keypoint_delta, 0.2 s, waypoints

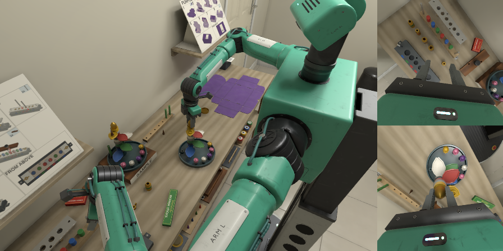R 9 772 862, 0 100 0, 49 0 -87, 27. L -307 720 354, -42 90 -8, -19 -1 98, 51. Base. Camera 975, 0 67 74, 100 0 0

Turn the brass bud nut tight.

R500501501521500500480499499 L500500500 B500500500
